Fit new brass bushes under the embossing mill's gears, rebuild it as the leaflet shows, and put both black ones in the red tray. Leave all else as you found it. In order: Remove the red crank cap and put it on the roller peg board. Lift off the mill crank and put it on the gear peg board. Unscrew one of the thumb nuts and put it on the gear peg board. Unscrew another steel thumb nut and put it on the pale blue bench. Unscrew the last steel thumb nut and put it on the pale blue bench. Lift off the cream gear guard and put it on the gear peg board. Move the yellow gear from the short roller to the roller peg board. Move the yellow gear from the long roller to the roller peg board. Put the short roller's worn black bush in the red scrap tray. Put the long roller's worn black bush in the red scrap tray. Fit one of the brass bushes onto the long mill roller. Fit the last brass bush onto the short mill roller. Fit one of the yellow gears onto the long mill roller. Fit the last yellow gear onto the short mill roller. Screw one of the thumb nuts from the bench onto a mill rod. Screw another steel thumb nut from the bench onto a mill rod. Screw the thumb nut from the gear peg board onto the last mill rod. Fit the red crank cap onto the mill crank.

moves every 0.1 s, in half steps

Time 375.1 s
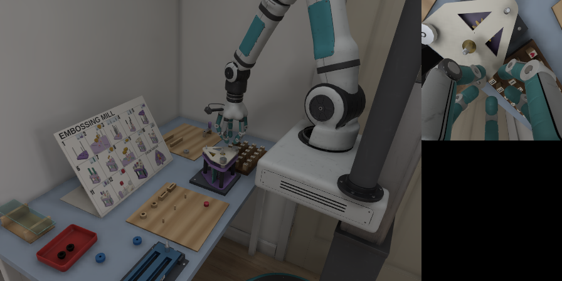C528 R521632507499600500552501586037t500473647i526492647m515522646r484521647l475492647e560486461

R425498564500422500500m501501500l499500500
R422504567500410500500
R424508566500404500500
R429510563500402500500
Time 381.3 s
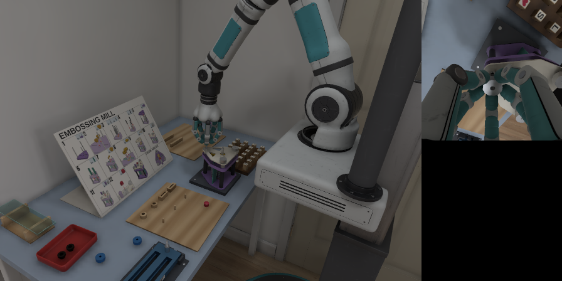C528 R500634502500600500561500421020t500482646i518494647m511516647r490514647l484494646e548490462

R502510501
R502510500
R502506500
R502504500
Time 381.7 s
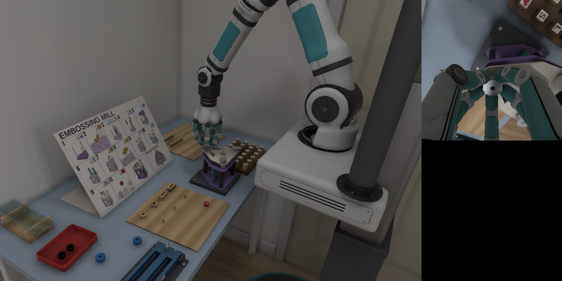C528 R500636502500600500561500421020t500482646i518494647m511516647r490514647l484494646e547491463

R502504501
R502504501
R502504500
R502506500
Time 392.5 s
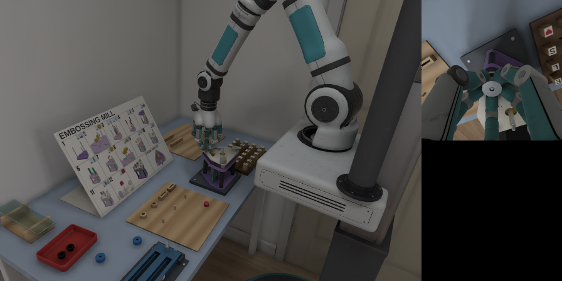C528 R500639503500600500592500461022t500481648i518493647m512515647r489515647l482494647e545493465

R502498500500506500500m500501500
R502498500500460500500t500500499m500501499r499501499
R502498500500424500500t500499499i500500499m500501499l499500499
R502498501500402500500t500497499i503499499m502502499r498503499l497499499
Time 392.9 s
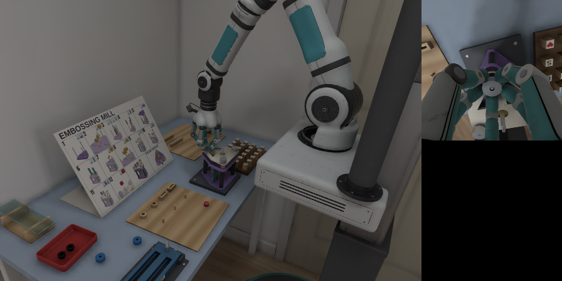C528 R500639502500600500600500496025t500479647i520494647m512517646r488517646l481494646e545493465

R502500501500396500500t500494499i506498499m504504500r497504500l494498500
R502500500500396500500t500495500i505498500l495498501
R502498500500394500500t500498500i502499501m501502501l498499501
R502498500498394500500
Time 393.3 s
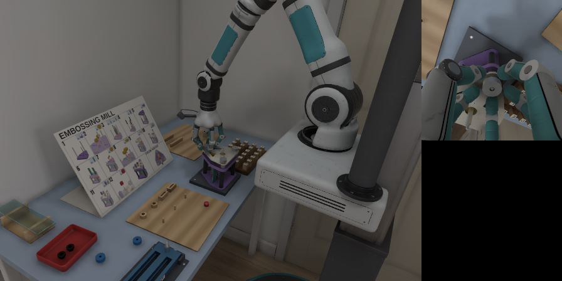C528 R500639502500600500572500569034t500475646i524492647m515521647r486520646l476492647e545493465

R502498501498396500500
R502498501500396502500
R502498500500394502500
R502498500500394500500
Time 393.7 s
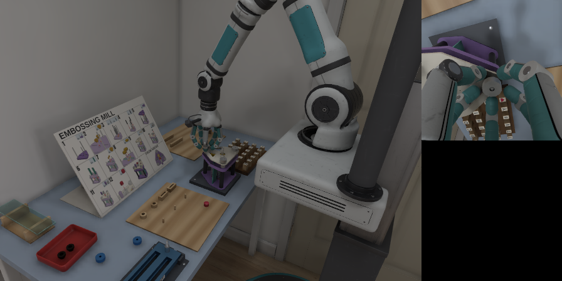C528 R500639502500600500501500600034t500475646i524492647m514521647r485521646l477492647e545493465

R502498500500396500500
R502500500500396500500
R502498500500396500500
R502498501500394500500
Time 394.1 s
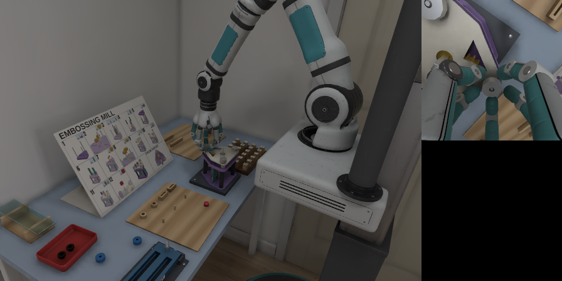C528 R500639502500600500430500571034t500475646i524492647m514521647r485521646l477492647e545493465

R502498501500394500500
R502500500500396500500
R502498500500396500500
R502498500500394500500
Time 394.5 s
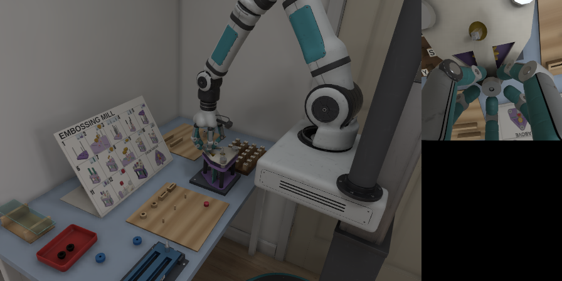C528 R500639503500600500400500499034t500475646i524492647m514521647r485521646l477492647e545493465

R502498500500394500500
R502500500500396500500
R502498500500396500500
R502498501500396500500
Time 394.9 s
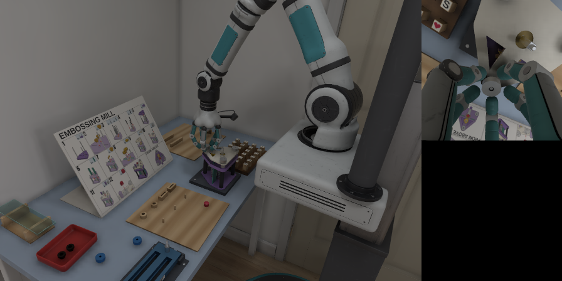C528 R500639502500600500431500428034t500475646i524492647m514521647r485521646l477492647e545493465

R502498501500394500500
R502498500500394500500
R504498499500396500500
R504498499500396502500
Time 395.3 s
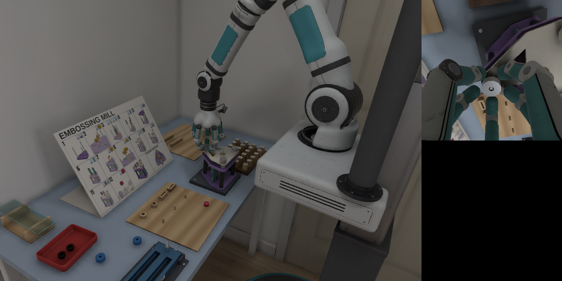C528 R500639502500600500503500400034t500475646i524492647m514521647r485521646l477492647e545493465

R502498500500396502500t500501500i499501500m499498500l501500500
R502498500500412500500t500504500i495502500m497496500r502497500l505501500
R502500501500434500500t500505500m497495500l505502500
R502500501500462500500t500505501i495502500m497495500r502496501l505502500
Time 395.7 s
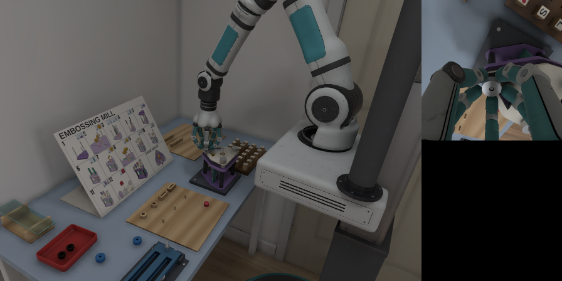C528 R500640503500600500558500419026t500479647i520493647m512517647r487518646l480494647e545493465

R502498500500486500500t500505500i494502499m497495499r502496500l505502499
Rt500505500i494502500r503496500l501500500
Rt500500499i499500499m499499499r503495499
Rt500503498i496501498m497496498r502498499l504501498
R502500500500518500500t500508496i490503495m494491495r505494496l510504495
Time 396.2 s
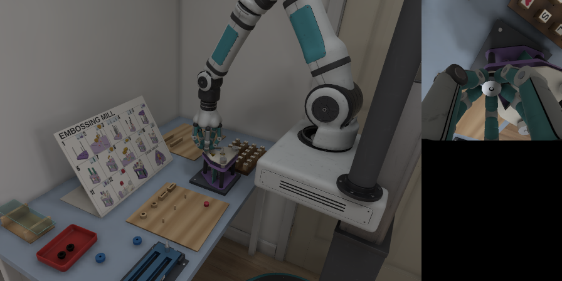C528 R500639502500600500561500421023t500480647i518494647m511516647r488515647l481493647e545493465

R502498500500542500500t500512494i485505492m491487492r508490493l515506492
R502498500500570500500t500513494i483506491m490486491r508487492l517505491
R502498500500592500500m489487491r508487492
R502498500500602500500i484506491
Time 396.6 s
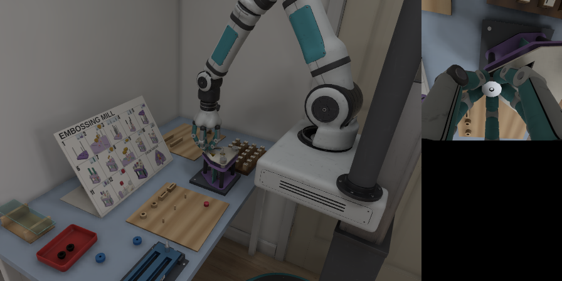C528 R500640503500600500516500401020t500482647i517494647m511514647r490515646l482495647e545493465

R502498500500606500500l516504491
R502498500500606500500
R502498500500606500500
R502498500500606500500
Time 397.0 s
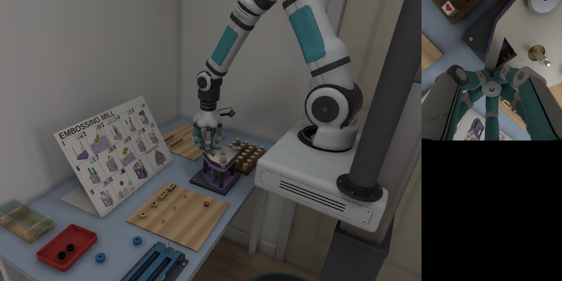C528 R500640503500600500449500414020t500482647i517494647m511515647r489515646l482495647e545493465

R502498500500604500500
R502498500500604500500
R502498500500606500500
R502498500500606500500
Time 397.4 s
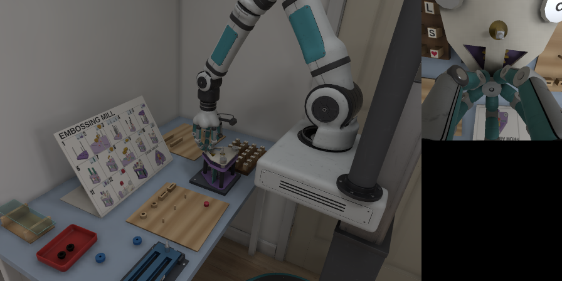C528 R500640502501600500401501487020t500482647i517494647m511515647r489515646l482495647e545493466

R502498500500604500500i485506491r507487492l517503491
R502498500500604500500
R502498500500606500500
R502498501500606500500
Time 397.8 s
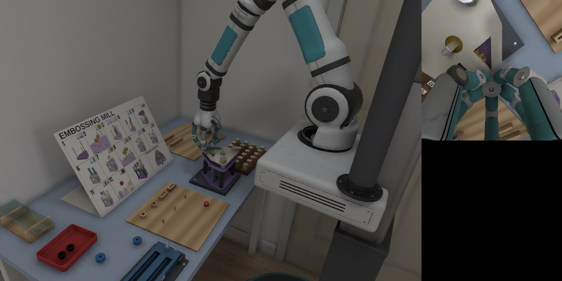C528 R500640502501600499421501561020t500482647i517495647m510515647r489515646l482494647e544493466

R502498501502606500500
R502498500502606500500
R504498499500604502500
R504498499500604502500
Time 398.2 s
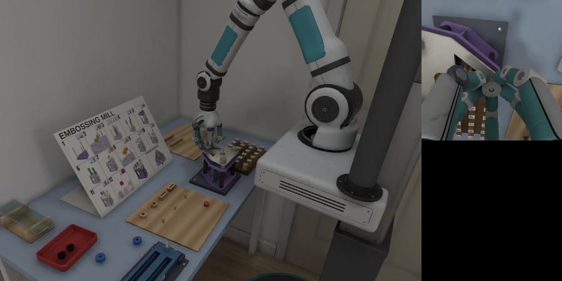C528 R500640502501600500479500598020t500482647i517495647m510515647r489515646l482494647e545493466

R504498499500606500500
R504498499500606500500
R504498499500604500500
R504498499500604500500
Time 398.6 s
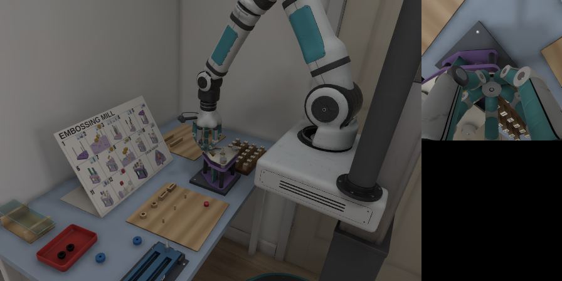C528 R500640503500600500563500578020t500482647i517495647m510515647r489515646l482494647e545493466

R504498499500606500500
R504498499500606500500
R504498499500606500500
R504498499500606500500
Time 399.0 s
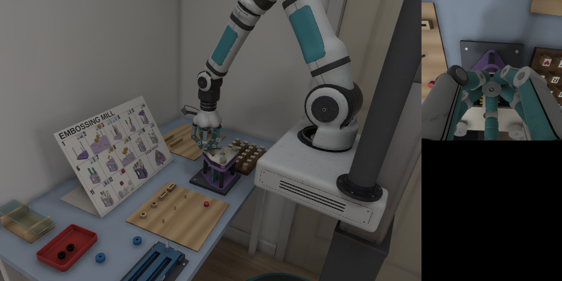C528 R500640503500600500598500519020t500482647i517495647m510515647r489515646l482494647e545493466

R504498499500594500500t500506497i492503496m495493496r504493496l508502496
R504498499500572500500t500501500i500501500m500500501r500500501l501500500
Rt500499500i501500500m500501500r500501500l499500500
R502498500500486500500m500501500r500501500
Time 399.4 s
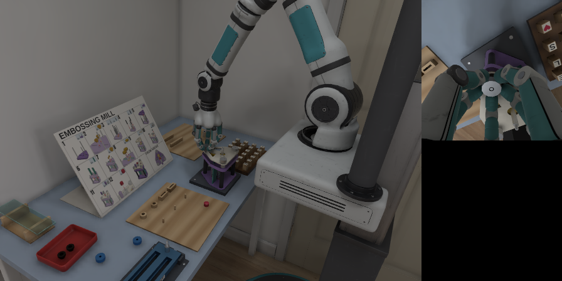C528 R500640503500600500591500458023t500480648i518494648m511516648r488516647l481494647e545493465

R502500500500444500500t500500499i500500499m500501499r499501499l500500499
R502500500500414500500t500499499i501500499m501501499l499500499
R502498500500400500500t500495499i504498499m504504499r497504499l495498499
R502498500500396500500t500494499i506497499r497504500l494498499
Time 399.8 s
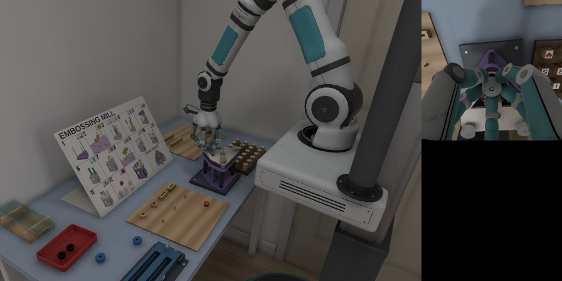C528 R500640503500600500599500514027t500478647i520494647m512517647r487517646l480493646e545493466

R502498500498394500500t500496500r498503500l496499500
R502498500498394500500t500499500i502499500
R502498501500396500500
R502498501500396502500l501500500
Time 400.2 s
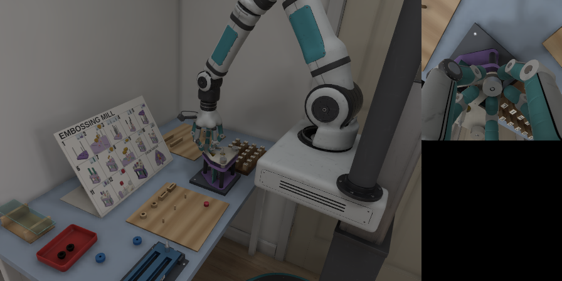C528 R500640502500600500559500581034t500474646i524492646m515520647r485520646l475492646e545493466

R502498500500394500500
R502498500500394500500
R500500500500396500500
R502500501500396500500
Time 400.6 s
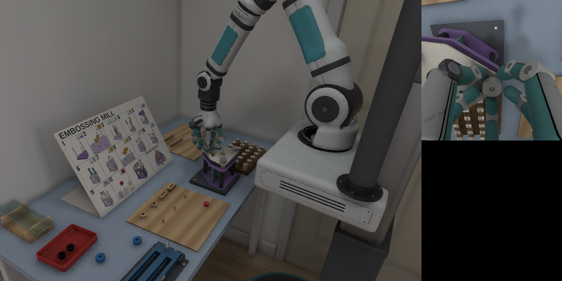C528 R500640502500600500484500599034t500475646i524492646m515521647r485520646l476492646e545493466

R502498501500394500500
R502498500498394500500
R502498500500396500500
R502498500500396500500
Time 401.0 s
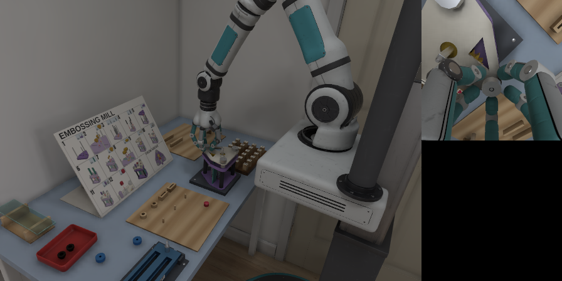C528 R500640503500600500418500557034t500475646i524492646m515521647r485520646l476492646e545493466

R502498500500394500500
R502498500500394500500
R502498500500396500500
R502498500500396500500
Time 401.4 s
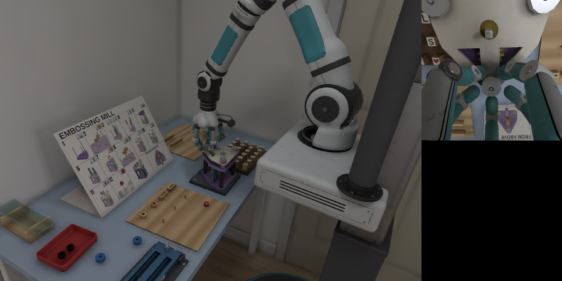C528 R500640502500600500402500481034t500475646i524492646m515521647r485520646l476492646e545493465

R502500501500396500500
R502500501500394500500
R502498500500394500500
R504498499500396500500
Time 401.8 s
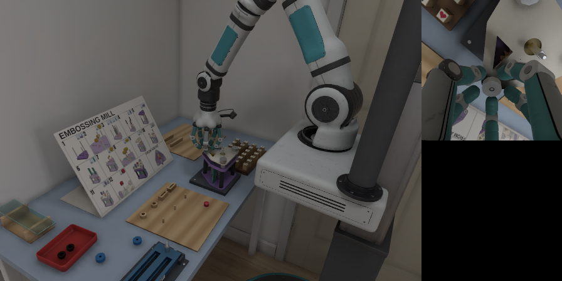C528 R500640503500600500445501417034t500475646i524492646m515521647r485520646l476492646e545493465

R504498499500396500500
R502498500500394500500
R502498500500394500500
R502498501500402500500t500502500i499501500m499498500r501499500l501501500
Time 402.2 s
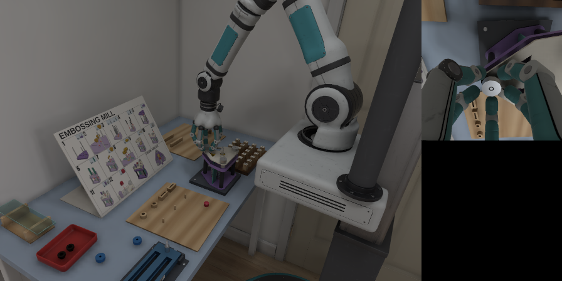C528 R500640502500600500512500401034t500475646i524492646m515521647r485520646l476492646e545493465

R502498501500420500500t500505500i496501500m497496500r502497500l504502500
R502498500500444500500
R502500500498472500500t500505500i496501500m497496500r502496500l504501500
Rt500505500i496501500m497496500r502496500l504501500
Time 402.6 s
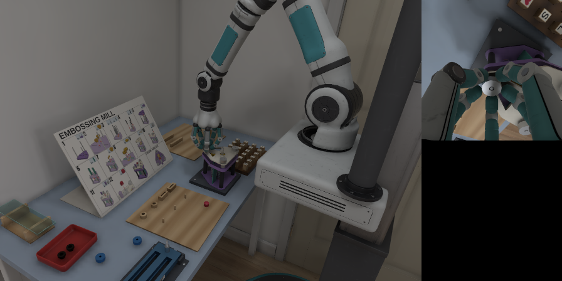C528 R500640502500600500561500421026t500479647i521493646m512517647r487517646l480494646e545493465

R502498501500500502500t500499500i496502500m497496500r503497500l504501500
Rt500499499i496502500m500500499r503496500l504501500
Rt500503499i499501499m498497498r501498499l502501499
R502500500500508500500t500508497i493502496m494492495r505494496l508502496
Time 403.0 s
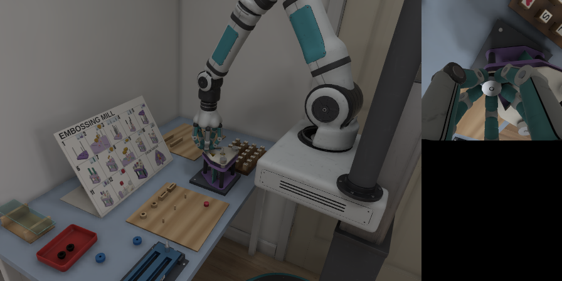C528 R500640503499600500561501421023t500480646i519494647m512516647r488515647l482494647e545493465

R502500500500528500500t500511495i487504492m491487492r508489492l513504492
R502498500500552500500t500512494i485505491m490486491r509487491l515505491
R502498500500580500500i486505492
R502498500500598500500m489487491r508488492l514504492
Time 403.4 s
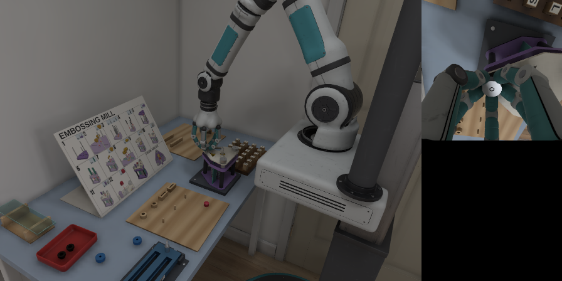C528 R500640503500600500527501404020t500482646i517494646m512514646r489515646l483495646e545493465

R504498499500604500500
R504498499500604500500
R502498500500606500500
R502498500500606500500i487506492
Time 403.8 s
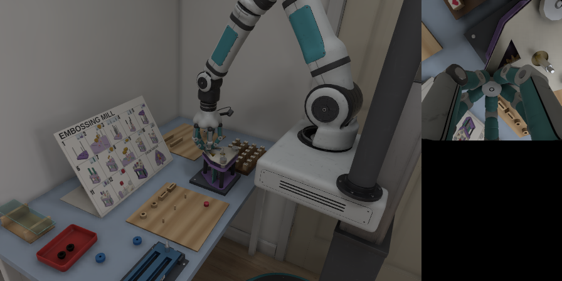C528 R500640503500600501450501413020t500482646i517494646m511515646r489514646l483495646e545493465

R502498500500604500500
R502498500500604500500
R502498500500606500500
R502498500500606500500
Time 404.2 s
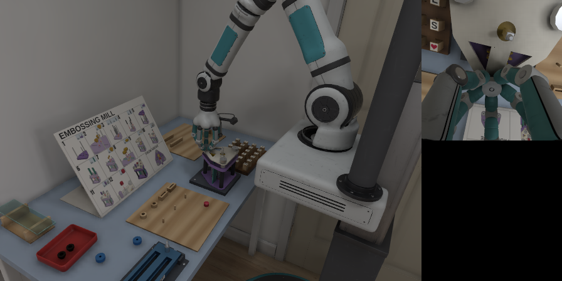C528 R500640503501600500403501475020t500482646i517494646m511515646r489514646l483495646e544493466

R502498500500606500500
R502498500500604502500i488505493m489487491r509489492
R502498500500604502500
R502498500500606500500
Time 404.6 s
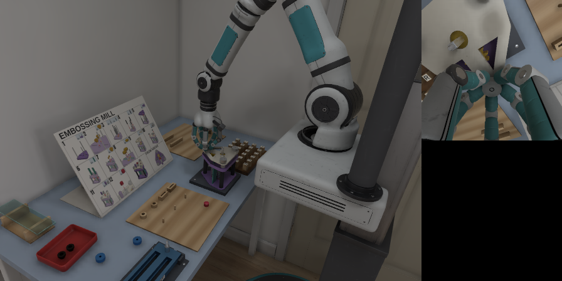C528 R500640503500600500414500551020t500482646i517494646m511515646r489515646l483495646e544493466

R502498500500606500500
R502498500500604500500
R502498500500606500500
R502498500500606500500
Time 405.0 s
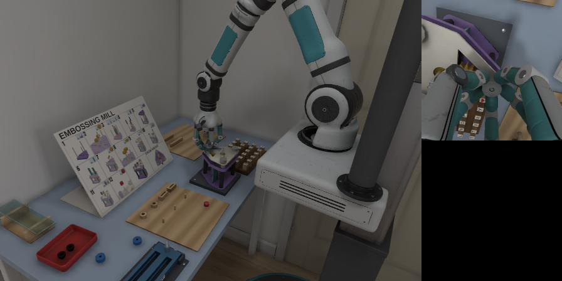C528 R500640503501600500477500597020t500482646i517494646m511515646r489515646l483495646e544493466

R502498500500604502500
R502498500500604502500
R502498500500606500500
R502498500500606500500t500512494i488506494m488487491l513503493
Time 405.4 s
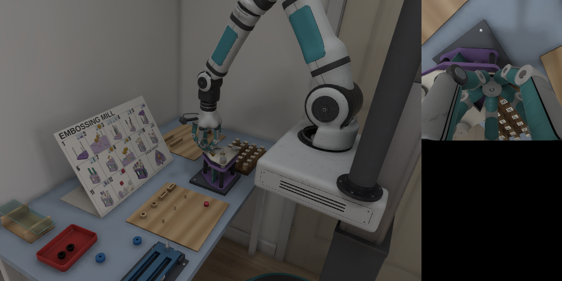C528 R500640502500600500545500589020t500482646i517494646m511515646r489515646l483495646e544493466

R502498500500606500500
R502498500500606500500
R504498499500604500500
R504498499500604500500
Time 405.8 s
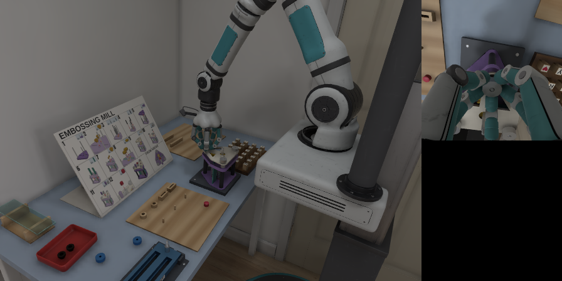C528 R500640503500600500595500530020t500483646i517495646m511515647r489515646l483495646e545493466

R504498499500602500500t500509495i490504494m490489492r507491494l510503494
R504498499500586500500t500504498i496502498m496496497r503496498l504501498
R504498499500562500500t500499500i501500500m500501500r500501500l499500500
R502498500500516500500
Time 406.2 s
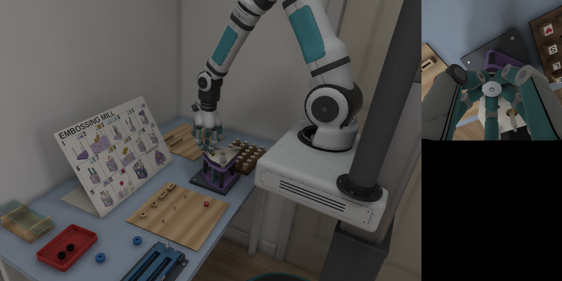C528 R500640503500600500591500459022t500481647i518494646m511516647r488516646l482494646e545493466

R502498500500468500500i501500500m500501500r500501500
R502498500500430500500t500500499m500501500r499501500l500500499
R502498500500406500500t500498500i502499500m502502500r498502500l498499500
R502498500500396500500t500495500i504498500m503503500r497504500l495498500
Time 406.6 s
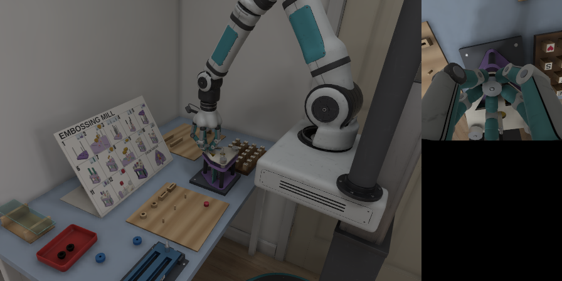C528 R500640502500600500600500502026t500480646i520494647m512518647r487517647l481494646e545493466

R502500501500396500500t500495500r498503500
R502500501500396500500
R502498500500394500500t500499500
R502498500498394500500
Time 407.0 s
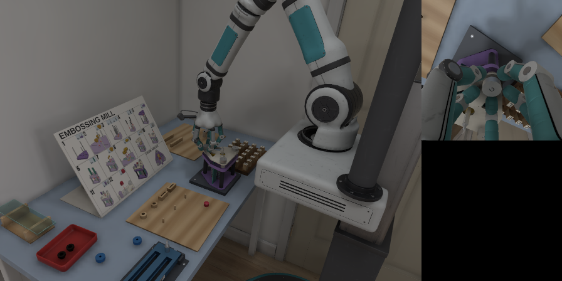C528 R500640503500600500575500566033t500475646i523493647m514520647r485520647l476492646e544493466

R502498500498396500500
R502498501500396500500
R502498501500394502500
R502498500500394500500
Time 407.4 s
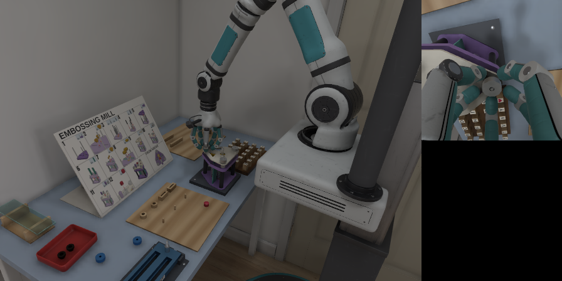C528 R500640503500600500495500600033t500475646i524492647m514520647r485520647l476492646e545493466

R502498500500396500500
R502500500500396500500
R502500500500394500500
R502498500500394500500
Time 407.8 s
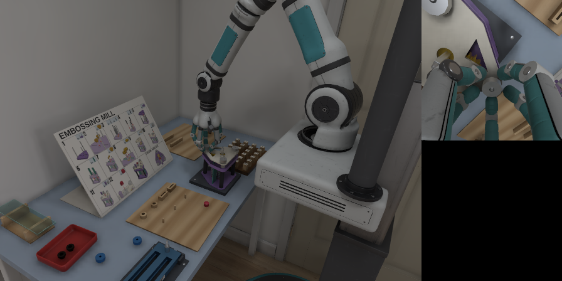C528 R500640502500600500425500566033t500475646i524492647m514520647r485520647l476492646e544493466

R502498501500396500500
R502498501500396500500
R502498500500394500500
R502498500500394500500
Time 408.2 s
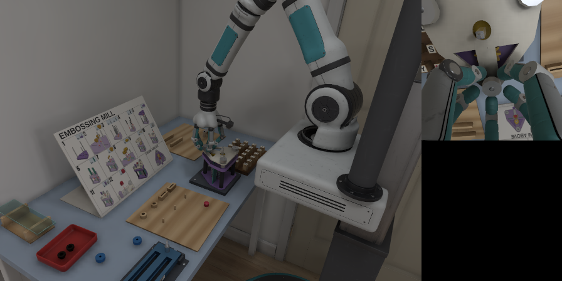C528 R500640503500600500400500493033t500475646i524492647m514520647r485520647l476492646e544493466

R502498500500396500500
R502498500500396500500
R502498500500394500500
R502500500500394500500
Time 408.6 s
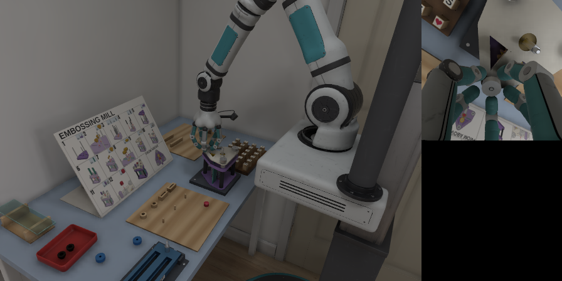C528 R500640502500600500428500431033t500475646i524492647m514520647r485520647l476492646e545493465

R502500501500396500500
R502498501500396500500
R504498499500396500500
R504498499500396500500i499500500m500499500
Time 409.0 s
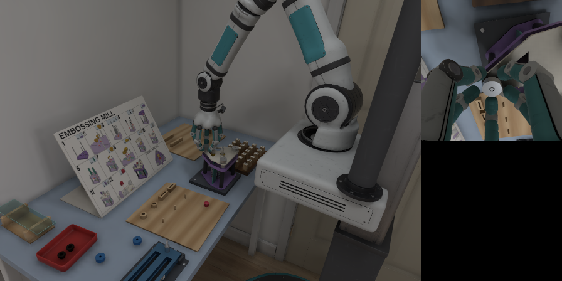C528 R500640503500600500499500400033t500475646i524492647m514520647r485520647l476492646e545493466

R502498500500408500500t500504500i496501500m498496500r502497500l503501500
R502498500500428500500t500505500i495502500m497495500r503496500l504501500
R502498500500456500500t500505500i495502500m496495499r503496500
R502498501500482502500t500505500i495502500m496495499r503496500l504502500
